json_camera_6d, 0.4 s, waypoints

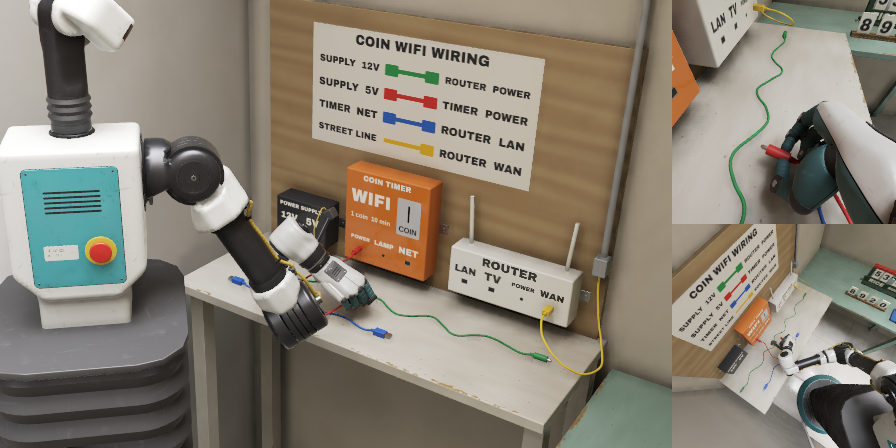R 58 170 1916, 34 62 70, 73 30 -62, 2, tips 17 34 106, 18 57 109, 6 44 66, -10 41 59, -21 41 53. Base. Camera 969, 2 -91 -41
{"arm": {"position": [0.058, 0.170, 1.916], "rotation": [0.595, -0.723, 0.353, 0.728, 0.297, -0.618], "gripper": 0.002, "thumb": [0.017, 0.034, 0.106], "index": [0.018, 0.057, 0.109], "middle": [0.006, 0.044, 0.066], "ring": [-0.010, 0.041, 0.059], "little": [-0.021, 0.041, 0.053]}, "base": [0.000, 0.000, 0.000]}

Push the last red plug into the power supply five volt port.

{"arm": {"position": [0.027, 0.082, 1.947], "rotation": [0.502, -0.746, 0.438, 0.822, 0.254, -0.509], "gripper": 0.000, "thumb": [0.018, 0.036, 0.105], "index": [0.019, 0.053, 0.106], "middle": [0.006, 0.044, 0.066], "ring": [-0.010, 0.042, 0.058], "little": [-0.021, 0.040, 0.053]}, "base": [0.000, 0.000, 0.000]}
